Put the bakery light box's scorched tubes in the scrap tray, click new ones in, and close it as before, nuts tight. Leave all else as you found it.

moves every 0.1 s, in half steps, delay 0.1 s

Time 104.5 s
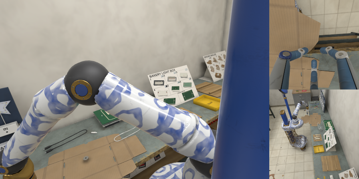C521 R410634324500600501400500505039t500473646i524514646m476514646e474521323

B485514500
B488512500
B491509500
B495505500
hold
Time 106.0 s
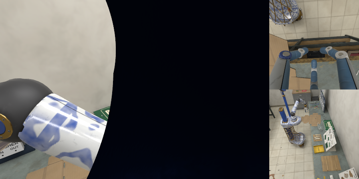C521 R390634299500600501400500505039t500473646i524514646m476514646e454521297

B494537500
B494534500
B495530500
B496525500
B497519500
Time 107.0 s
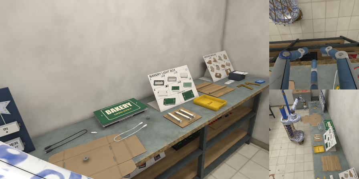C521 R370634282500600501400500505039t500473646i524514646m476514646e435521281

R549494566487570502500
R567490592486582502500
R576490601487582500500
R578490606488580498500
R578490611490580497500
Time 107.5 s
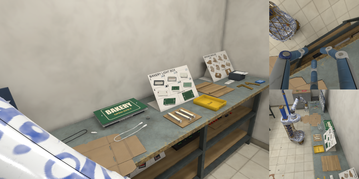C521 R383632300497600492419502559039t500473646i524514646m476514646e443513291

R577490612490578497500
R578490611493576496500
R577490612495576497500
R575490611495574497500
R574490613496572500500
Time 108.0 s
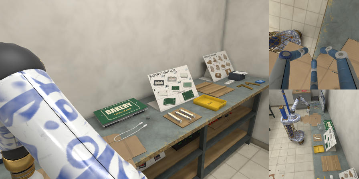C521 R404629331491599489481509598039t500473646i524514646m476514646e454507303

R574490613499572502500
R574488613499572502500
R572488612500570504500
R572490612502568505500
R572492612503568508500
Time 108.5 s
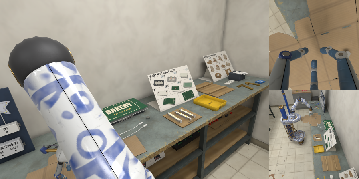C521 R422626359484598494542512590039t500473646i524514646m476514646e462507313

R570492611505568512500e519512537
R572492612506566514500
R570490613507564517500
R570490613507564522500
R570490613508562524500
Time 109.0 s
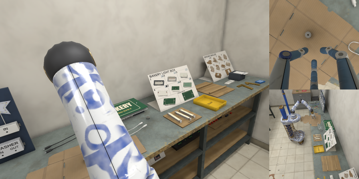C521 R444624394474596512589519542039t500473646i524514646m476514646e469511325

R570492611508558527500
R570492613511556531500
R570492613514556534500
R568494612515552537500
R570494613515550540500
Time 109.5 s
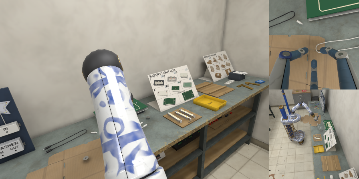C521 R463622426463585537590543492039t500473646i524514646m476514646e482517338

R570494613517548545500e570550548
R570494611520544549500e573560547
R569496606521540551500e575570546
R564498599523536555500
R555500585526532559500
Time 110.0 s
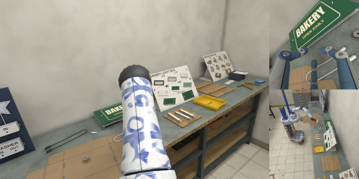C521 R482620457454561565554577466039t500473646i524514646m476514646e501533351

R545502564526526554500
R527502534518516534500
R506500510
hold
R496500500
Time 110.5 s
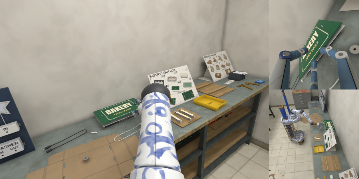C521 R492620471452532582516595473039t500473646i524514646m476514646e513548357

Rt500509500i510506500m490506500
Rt500521499i523513500m478513500
Rm479512500
Ri514508500
Rt500504500
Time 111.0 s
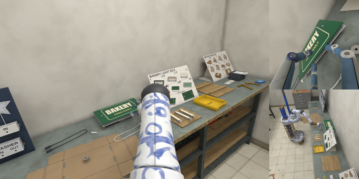C521 R491620471452531582516595473054t500490646i541524647m459524647e513548357

hold
hold
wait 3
R481512497504500505500
R463524494509500509500
R454528494511500510500
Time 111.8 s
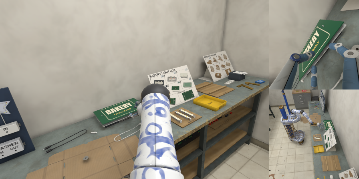C521 R491620471452530582516595474060t500494646i547527647m454527646e513549357

R454526494511500510500
R455524495511500508500
R461524498510500507500
R471514503506500505500
R484504510
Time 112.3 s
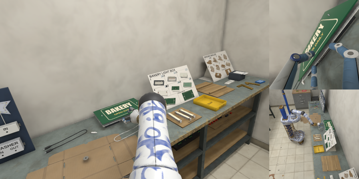C521 R478628470449518584507598484060t500494646i547527647m454527646e510558359

R492500511
R493500514
R493500514
R493498514
R493494514m499500500
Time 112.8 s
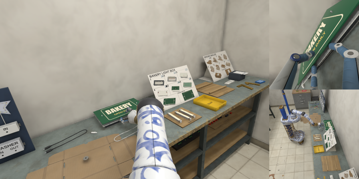C521 R474628473449516585506599485060t500494646i547527647m453527646e508562360

R491494513
R492494511
R492494511m499500501
R492494516m499499501
R490494519m500499501
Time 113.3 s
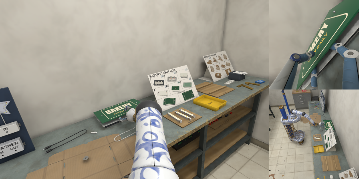C521 R472627477449516585506599485061t500494646i547527647m452528647e507565361

R485496524m502498500
R484498526m503498499
R491498518m504498498
R497498505
Rm501499499
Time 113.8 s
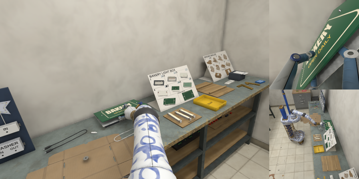C521 R469626483449516584506599485059t500494646i547527647m454526646e504572361

Rm498500500
Rt500510493m496500501
Rt500526476m494501502
Rt500532462m494500502
Rm497500502
Rt500520461i500497500m501495501
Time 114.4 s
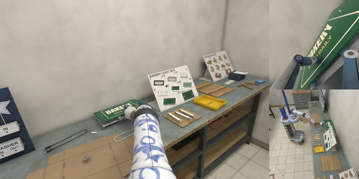C521 R469626483449516585506599485071t500516627i547529647m450531647e504572361

Rt500515452i500492500m506487500
Rt500517455i500485500m509481498
Rt500517459i499477500
Rt500517463i497471500m504480500
Ri494469500m501481501
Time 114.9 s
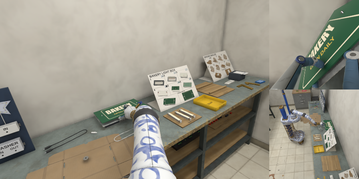C521 R468625483449514585506599487076t500519619i548535645m453536645e504572361

hold
hold
R501502498504500502500
R502498496511500506500
R502492496513500509500
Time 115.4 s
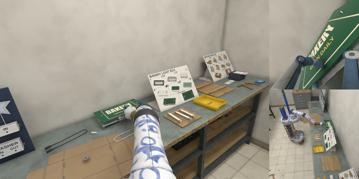C521 R469625483449512585504599488075t500519620i548534646m452536645e504573361

R502486496513500509500
R504476497512500506500
R504474497511500506500
R501480498507500504500
R500490500
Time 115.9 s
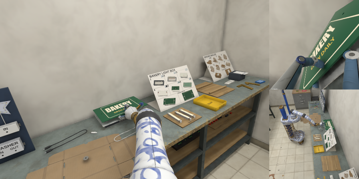C521 R469621482449500586497600499077t500520619i548535646m452537645e506575361

hold
hold
R500498500504500502500
hold
hold
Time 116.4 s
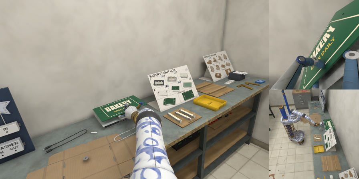C521 R469621482449498586497600500078t500520619i548535646m452538645e506576361

hold
hold
hold
R524486476500500500500e512450502
R549476453498500499500
R566468439498500499500
